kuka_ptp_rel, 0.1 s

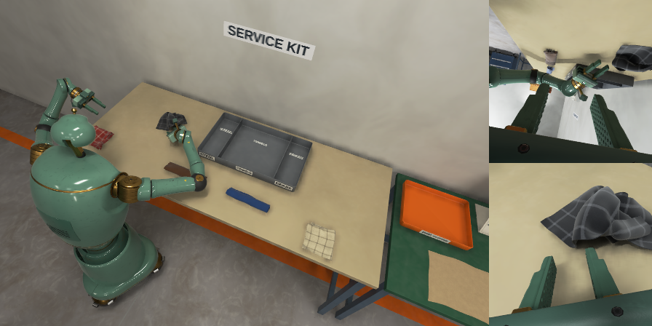R joints 83 52 -63 102 -100 48 -43, 644 -134 45, 45 74 -50, 89 -43 16, 36. L joints 72 49 -15 102 159 -115 1, 508 217 196, 0 -88 -48, 100 0 0, 51. Torso joints 156. Base. Camera -358 -900 1287, 60 17 -78, 35 -93 7

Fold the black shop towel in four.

R: PTP_REL {A1 -2.00, A2 -0.11, A3 1.19, A4 -0.37, A5 1.70, A6 -2.05, A7 1.57}
